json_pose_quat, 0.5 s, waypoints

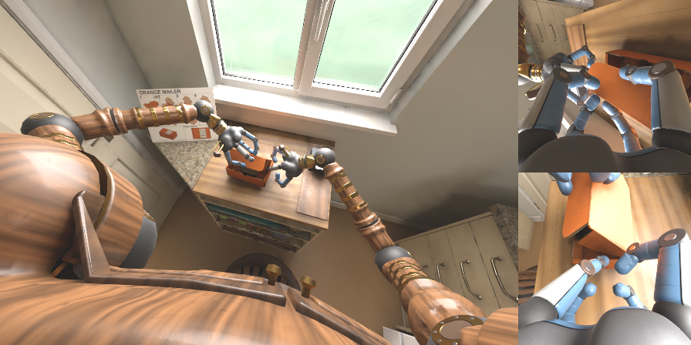R 591 112 87, 4 75 -66, 68 -51 -53, 16, tips 0 -1 179, 34 0 132, 0 35 132, -35 0 132. L 569 207 171, -4 -68 -73, -68 55 -48, 57, tips 0 50 178, 25 0 170, -1 -27 170, -25 -18 167. Base. Camera 100 22 816, 52 16 -84, 30 -96 0
{"right": {"position": [0.591, 0.112, 0.087], "rotation": [0.378, -0.851, -0.323, -0.170], "gripper": 0.016, "thumb": [0.000, -0.001, 0.179], "index": [0.034, 0.000, 0.132], "middle": [0.000, 0.035, 0.132], "ring": [-0.035, 0.000, 0.132]}, "left": {"position": [0.569, 0.207, 0.171], "rotation": [0.151, 0.336, -0.868, 0.334], "gripper": 0.057, "thumb": [0.000, 0.050, 0.178], "index": [0.025, 0.000, 0.170], "middle": [-0.001, -0.027, 0.170], "ring": [-0.025, -0.018, 0.167]}, "base": [0.000, 0.000, 0.000]}

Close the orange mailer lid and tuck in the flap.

{"right": {"position": [0.591, 0.110, 0.079], "rotation": [0.371, -0.853, -0.329, -0.165], "gripper": 0.001, "thumb": [0.000, 0.013, 0.170], "index": [0.035, 0.000, 0.133], "ring": [-0.035, 0.000, 0.133]}, "left": {"position": [0.565, 0.212, 0.162], "rotation": [0.072, 0.300, -0.881, 0.360], "gripper": 0.043, "thumb": [0.000, 0.033, 0.171], "index": [0.024, 0.000, 0.169], "middle": [0.000, -0.026, 0.169], "ring": [-0.027, 0.000, 0.170]}}
